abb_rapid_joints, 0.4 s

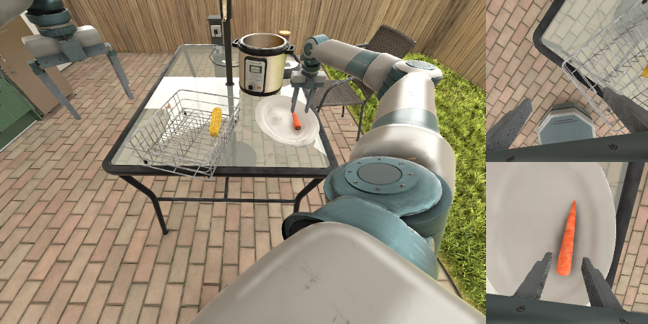R joints 64 83 -64 70 87 -88 32, 475 -773 91, 0 0 -100, -70 -71 0, 53. L joints 104 -10 -84 41 -84 103 -128, 706 -105 307, 0 0 -100, 0 -100 0, 128. Torso joints 594. Camera 111 -58 596, 47 -45 -76, -69 -72 0
T_ROB_R: MoveAbsJ [63.5,82.9,-64.4,70.3,87.1,-87.8,31.5], vmax, fine, tool0;
T_ROB_R: g_MoveTo 53.2;
T_ROB_L: MoveAbsJ [103.7,-9.5,-83.7,41.1,-84.0,102.6,-127.9], vmax, fine, tool0;
T_ROB_L: g_MoveTo 128.0;
Set_torso [594.0];

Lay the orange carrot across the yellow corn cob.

T_ROB_R: MoveAbsJ [61.7,82.4,-65.0,69.6,87.6,-85.4,31.9], vmax, fine, tool0;
T_ROB_L: MoveAbsJ [103.7,-9.6,-83.7,41.0,-84.0,102.6,-127.9], vmax, fine, tool0;
